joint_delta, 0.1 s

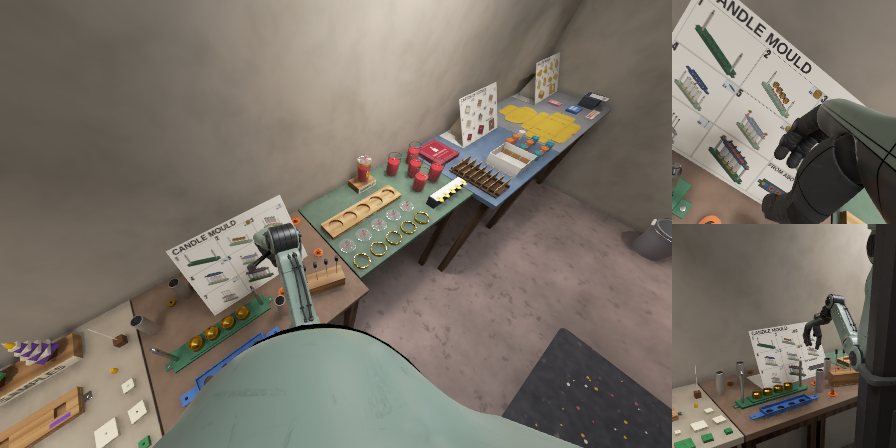R joints -8 8 116 12 -88 -16, 577 135 197, 0 0 -100, 88 47 1, 44, tips 20 25 149, 31 87 150, 8 88 150, -13 48 80. Torso joints 748. Base. Camera 105 -13 923, 62 -11 -78, -17 -99 0

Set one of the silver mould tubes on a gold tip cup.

R567505473534508440501t500499500i500500500m500500500r500500500 B500500500
